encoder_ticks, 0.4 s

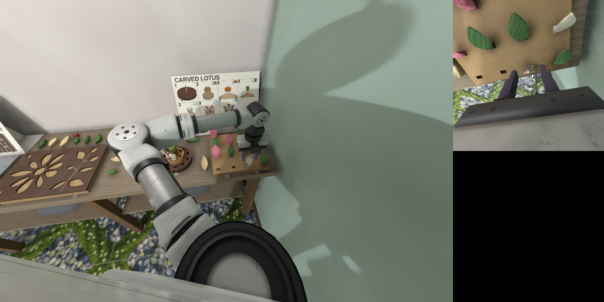R joints -57 95 91 119 86 87 100, 666 -20 871, 0 -1 -100, 31 -95 0, 44. Torso joints 600. Base. Camera 247 13 1388, 64 10 -76, 16 -99 0
1400,3130,3082,3400,3022,3034,3191,44,600,0,0,2048

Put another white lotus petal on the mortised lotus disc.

1406,3122,3098,3396,3038,3025,3188,44,600,0,0,2048
